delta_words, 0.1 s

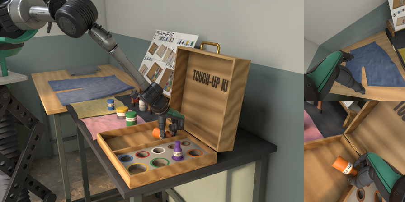R 49 476 1019, 0 100 0, 68 0 73, 22, tips 15 21 124, 15 72 125, 6 44 75, -10 40 66, -22 39 60. L -537 126 1724, 0 100 0, -67 0 -74, 96, tips 15 12 123, 21 -106 124, 4 -106 125, -13 -107 122, -28 -104 102. Base. Camera 509, -1 31 95, 100 3 0

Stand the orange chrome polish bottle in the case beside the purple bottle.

R down 2 tipaway 0 open 1t500500500i500500500m500500500r501500500l500500500 L right 0 B500500500
